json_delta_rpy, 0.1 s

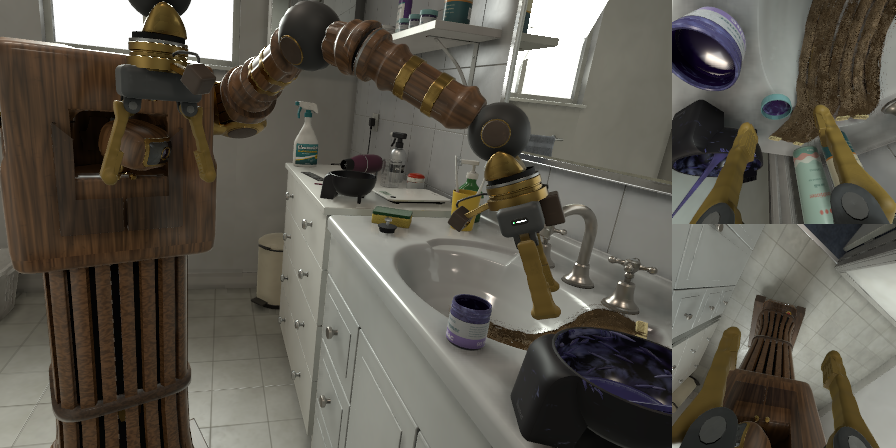R 365 6 180, 0 0 -100, 0 -100 0, 100. L 668 392 77, 37 22 -90, -50 87 1, 71. Camera 922 -125 285, -78 56 -27, 56 82 9

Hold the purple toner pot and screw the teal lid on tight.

{"left": {"position": {"x": 1.0, "y": 0.3, "z": -1.3}}}
